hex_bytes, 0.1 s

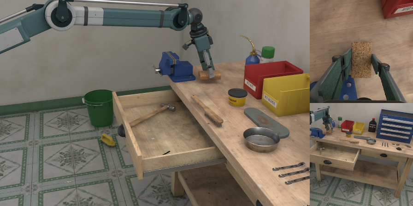R 280 708 1784, 31 95 1, 5 0 -100, 61. Camera 931, 0 45 89, 100 1 0

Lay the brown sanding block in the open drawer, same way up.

814813772800800800A57
